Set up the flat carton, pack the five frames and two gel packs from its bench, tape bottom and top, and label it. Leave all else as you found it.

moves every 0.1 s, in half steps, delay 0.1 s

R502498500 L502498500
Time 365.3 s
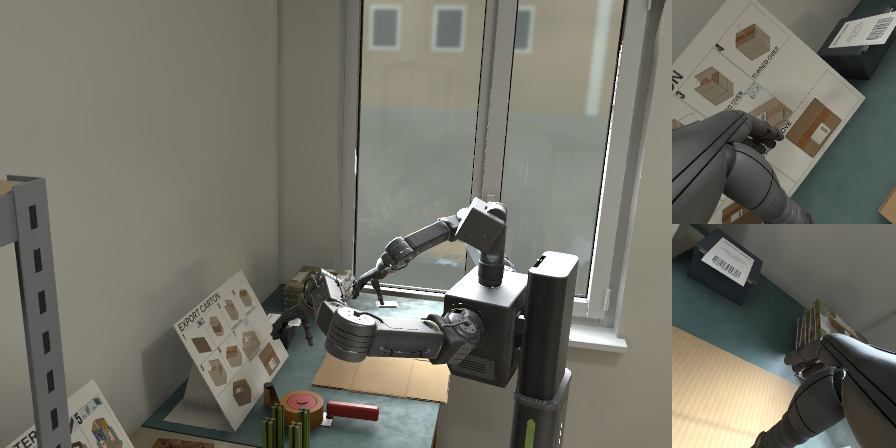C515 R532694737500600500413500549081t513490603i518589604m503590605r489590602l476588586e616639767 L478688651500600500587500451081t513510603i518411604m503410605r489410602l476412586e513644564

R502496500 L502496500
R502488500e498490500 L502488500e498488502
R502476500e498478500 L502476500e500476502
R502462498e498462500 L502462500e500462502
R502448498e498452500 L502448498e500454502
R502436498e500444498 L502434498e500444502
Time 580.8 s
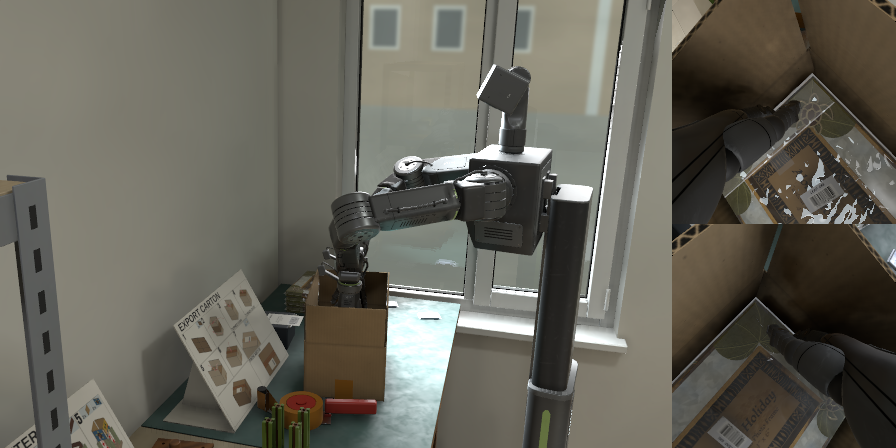C515 R514684684495578438507562578031t558573573i527612589m505621594r482613590l461596578e563597735 L511684657506578562507438578031t557427572i528388589m504380594r482387590l461405578e515591591

R506616486 L508614512
R506604486 L508602514
R506588486 L508586514
R504566488i499481511e518564462 L506564512
R504548490e518554472 L506546508r500510507
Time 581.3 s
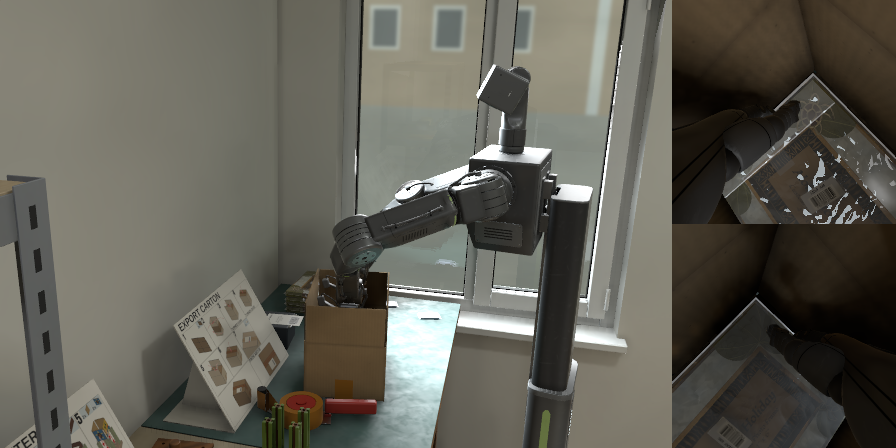C515 R514704684495578438507562578031t558573573i527612590m505621594r482613591l461596578e566612727 L512705657506578562507438578030t557427572i528388589m504380594r482387590l461405578e517604596

R504530498r501490507 L504526502
R506514506i499482510 L504512496i498516510
R506506508 L504504492r500509506
R504500508i499485508r501493504 L504500492r500507505
R504500504i499488507r501496502 Li499512507r501505503
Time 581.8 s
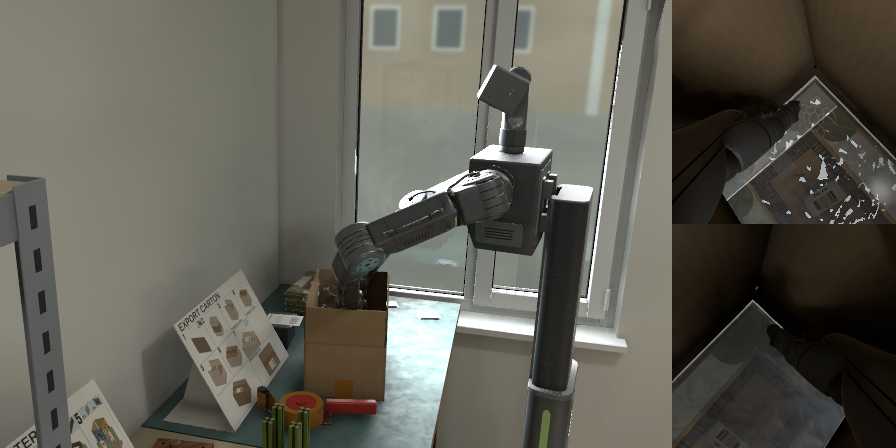C515 R514709686494578437507563577028t558573573i527606593m505621594r482608594l461596578e568616727 L511709655505578563507437577028t557427572i527393593m504380594r482391593l461405578e518606596

Ri499491505r500499501 Li499510506r501502502
Ri499493504r500501499 Li499507505r501500501
Ri499495503r500502499 Li499505504m501499499r501499500
Ri499496502r500503498 Li499504503r500498499
Ri499498501r500505496 Lm501498499r500499499
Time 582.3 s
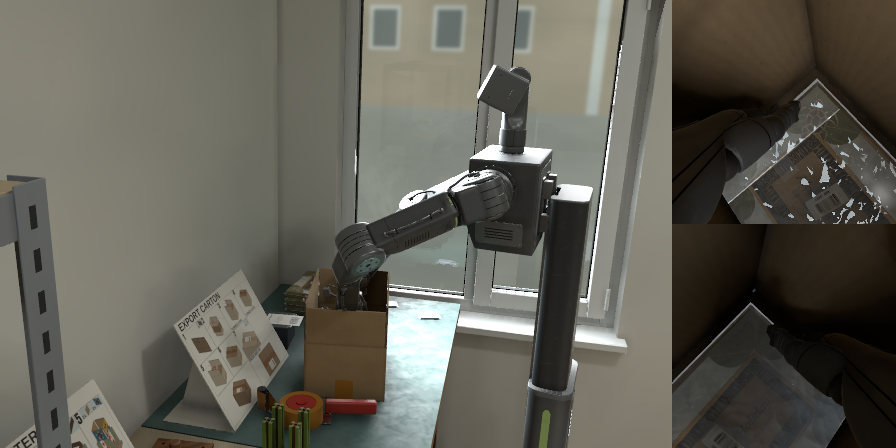C515 R515709686494577436507564577028t558573573i527605594m505621594r482608594l461596578e568616727 L511709654505577563507436577027t557427572i527394594m505380595r483392594l461405578e518606595

Ri500499501r500505496 Li500502501r500497497
R504498502i500500501 L504498498i500501500r500496496
R504498504i501500500 L504498496
R504498506i501500500 L504498494i501500500m499500499
Ri501501499 Li501498498
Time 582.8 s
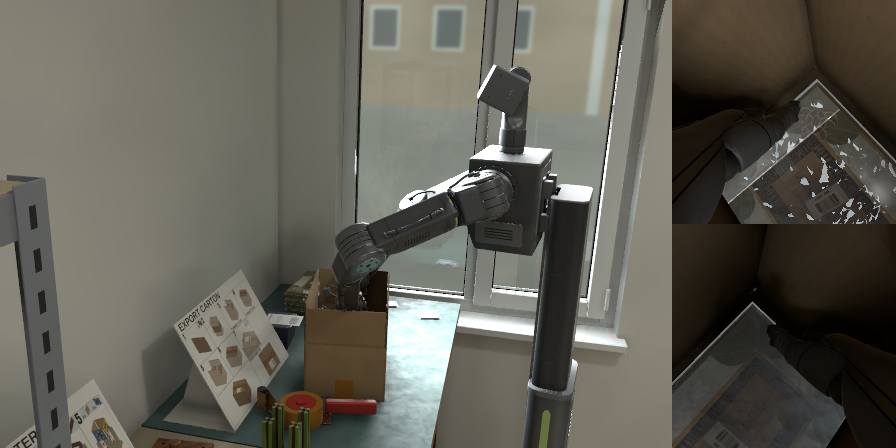C515 R515709686494577436507564576029t558573573i527608593m505621594r482613590l461596578e569616728 L511709654506577564507436576028t557427572i527394594m505378594r482387590l461405578e518606594

Ri500503498 Li501496497m500500499
Ri500504497 Li500495496m500500499
Ri500504497 Li500496497m500499499
hold
R502496500i500504496m500503497r499503497l499502498 L502496496i500498498m500496497r499499499l499499499
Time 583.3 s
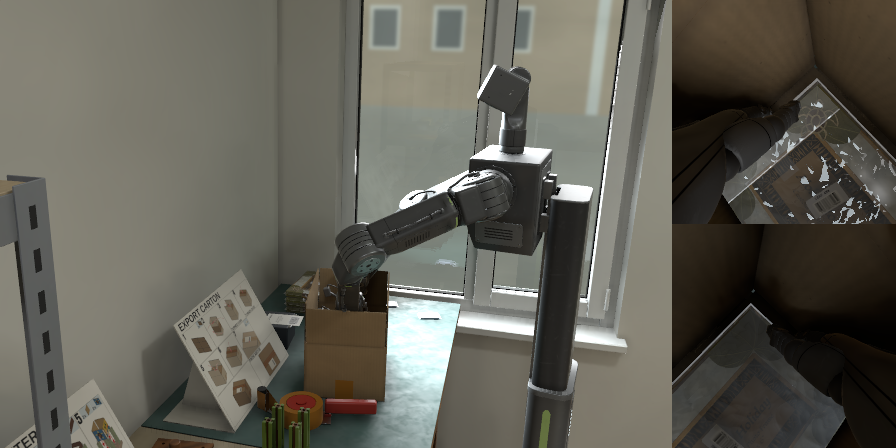C515 R515709686494577436507564576031t558573573i527612590m505621594r482613590l461596578e569616728 L511709654506576564507435576030t557427572i527388590m505381595r482387590l461405578e518606594

R502484500m500504496 L502484498i500496497m500494495r499497497l499497498
R502468498m500504495l499502498 L502468502i500497497m500493494
R502444494m500504496r500501499 L504444506m500494494
R502418492m500504496 L504420510
R502392488 L504392514e486434478
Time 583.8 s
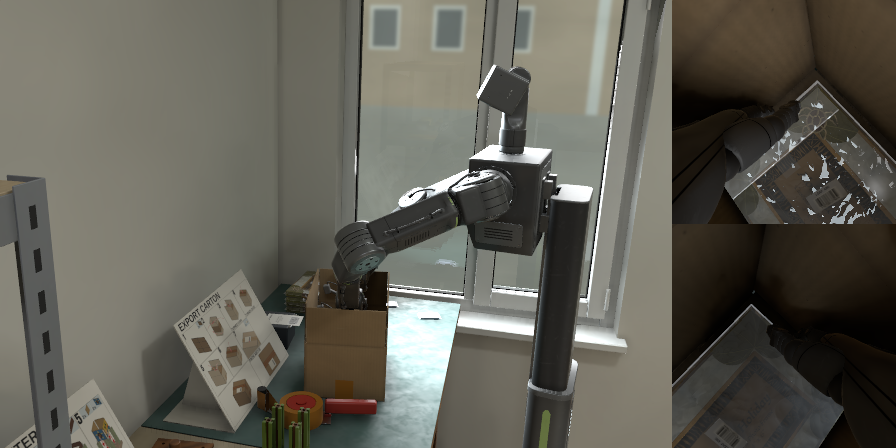C515 R514704686494577436507564576034t558573573i527615586m505624591r481616587l460598576e568612731 L511704654506576564507436576034t557427572i528385587m505376591r481384587l460402576e518602592

R502370488m499500500 L504372514
R502354490m500498502 L504356512m500500499
R502344494 L504346508m500502502
R502338496 L504338506m500503503
R504336498 L506336504e506416460
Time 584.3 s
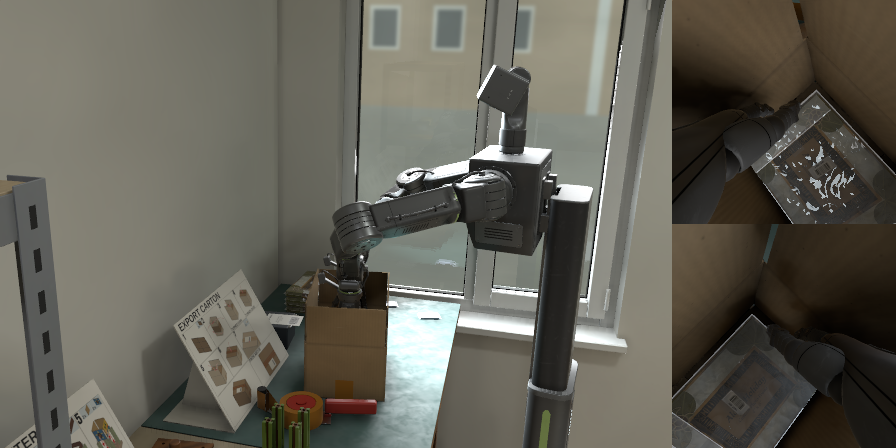C515 R514679684494577436507564577034t558573573i527615586m505624591r482616587l460598576e566595740 L511679656505577564507436576035t557427572i528385586m505375589r481384587l460402576e516587585

R504336498 L506336504
R504336500e502396522 L504336504
R502340502e504382510 L504340508
R498354512502500502500e508376504 L502350516e510424492
R488402546512502506500e512400504 L494388548496502500500e492432540
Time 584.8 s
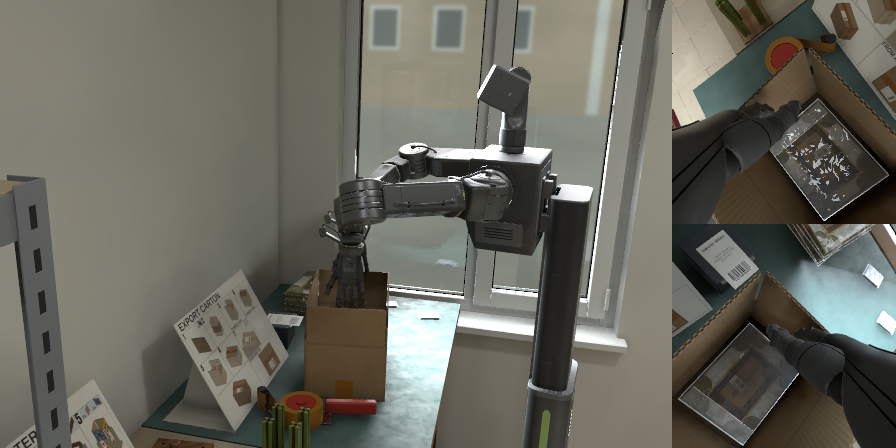C515 R514647684494577436507564577034t558573573i527615586m505624591r482616587l460598576e566574745 L512647657505577564507436576034t557427572i528385586m505376591r481384587l460402576e519572578

R478454580520504510500e516420504 L484428578e478446582
R476492594522504514500e514446506 L480466592494502500500
R480508588518502514500e514470512 L482490586
R488508560514502510500 L490500558
R496504530 L496500528500500502500
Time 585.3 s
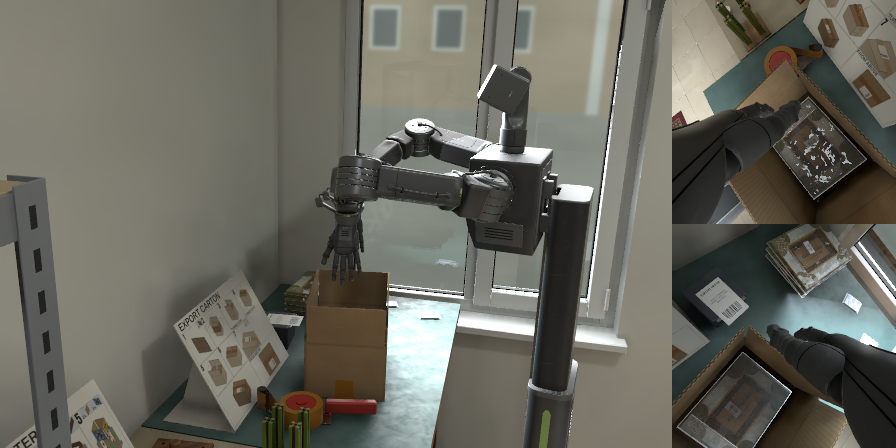C515 R510640698487583445504556583034t558573573i527615586m505624591r482616587l460598576e569563747 L508636671506579561507438578034t557427572i528385586m505376591r481384587l460402576e515565593

L502498508500500502500
hold
R504500498500500500500
hold
hold
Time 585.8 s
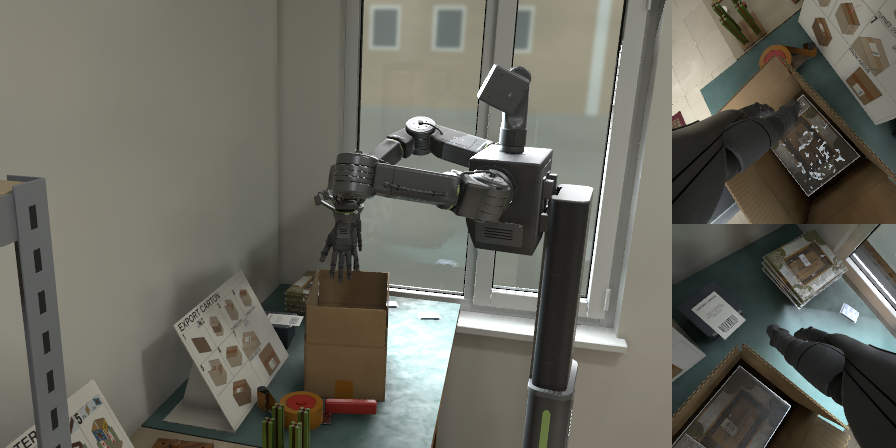C515 R509641700485584448504553585034t558573573i527615586m505624591r482616587l460598576e570563747 L508636672506579561508438578034t557427572i528385586m505376591r481384587l460402576e515565595

hold
R504498502 L504498502
R504500504 L504498504
hold
hold
